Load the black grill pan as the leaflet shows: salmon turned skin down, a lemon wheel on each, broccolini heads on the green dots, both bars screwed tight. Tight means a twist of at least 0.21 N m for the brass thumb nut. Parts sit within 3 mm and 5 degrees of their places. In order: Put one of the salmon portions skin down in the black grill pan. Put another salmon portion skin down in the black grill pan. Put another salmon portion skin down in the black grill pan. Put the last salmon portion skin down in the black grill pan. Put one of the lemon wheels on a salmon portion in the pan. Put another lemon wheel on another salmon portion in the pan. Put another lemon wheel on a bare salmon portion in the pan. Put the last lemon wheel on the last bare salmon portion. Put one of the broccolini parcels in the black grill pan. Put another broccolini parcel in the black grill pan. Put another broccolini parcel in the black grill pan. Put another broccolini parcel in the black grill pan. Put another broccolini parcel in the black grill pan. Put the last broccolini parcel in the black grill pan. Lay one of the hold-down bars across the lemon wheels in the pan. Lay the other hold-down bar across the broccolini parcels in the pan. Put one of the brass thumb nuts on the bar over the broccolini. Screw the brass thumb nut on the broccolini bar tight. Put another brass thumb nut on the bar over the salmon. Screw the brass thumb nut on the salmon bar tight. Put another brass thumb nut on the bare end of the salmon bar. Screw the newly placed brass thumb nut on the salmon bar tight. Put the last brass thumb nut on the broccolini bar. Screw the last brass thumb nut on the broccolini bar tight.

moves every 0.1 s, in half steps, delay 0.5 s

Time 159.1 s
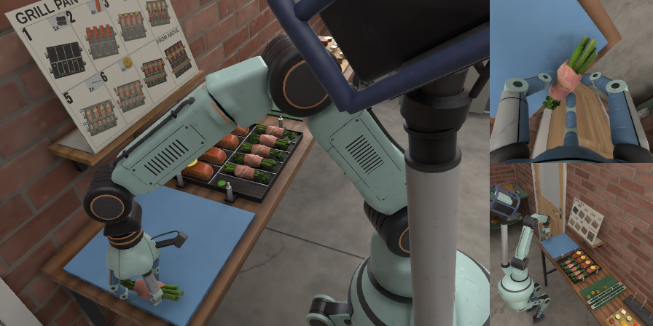C538 R436655354497600492474492404039t500467647i521512647m478512647e516556374

R558486618502506499500
R558486618503508498500
R559488620503508498500
R556490616503508498500
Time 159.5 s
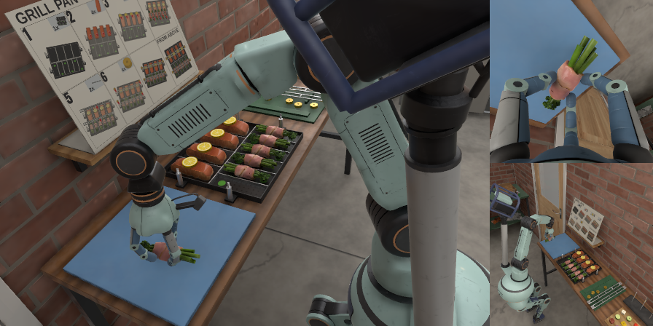C538 R446649375497600492469491405039t500467647i521512647m478512647e528550380

R555492615502508499500
R556496616502508499500
R553508604502506499500
R546522587502506499500
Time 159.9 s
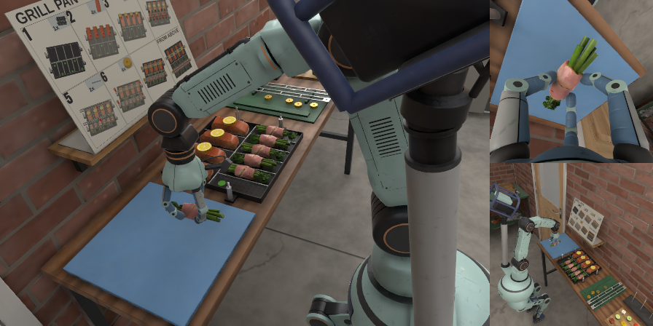C538 R458646400496600492464492407039t500467647i521512647m478512647e537547382

R532538563502506499500
R521550539502504499500
R509546518502504499500
R503534505
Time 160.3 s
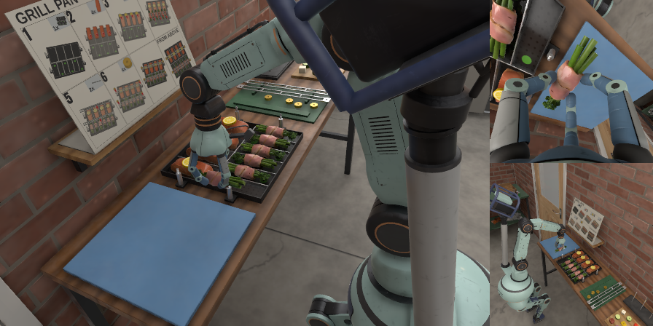C538 R470645425496600493459492409039t500467647i521512647m478512647e538547385

R500518500
R500506500500500500500
hold
hold
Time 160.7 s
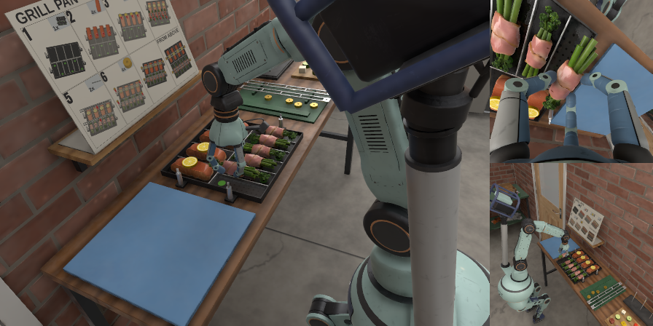C538 R477654437496600493455492411039t500467647i521512647m478512647e535549389

R499508498
R499518498503500501500
R499528498504500502500
R500532500
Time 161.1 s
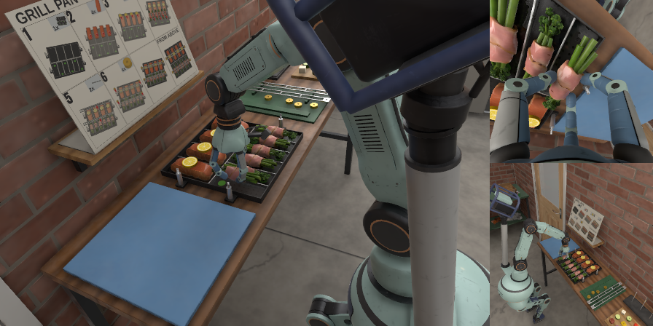C538 R477657437496600493455492411039t500467647i521512647m478512647e534549390

R500526500
R500520500
hold
hold
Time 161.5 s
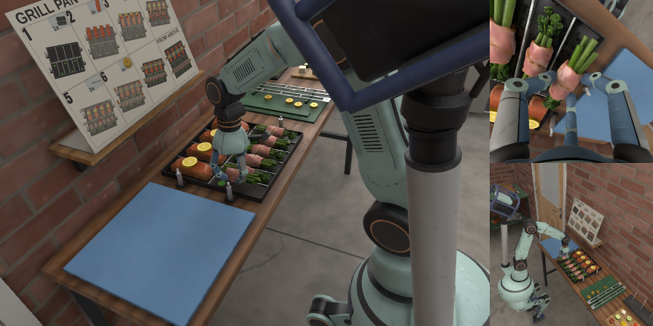C538 R477660437496600494455493411039t500467647i521512647m478512647e533550391

R500500500t500502500m500501500
Rt500503500i498497499m501501500
Ri499498500
Rt500502500i500499500m500499500
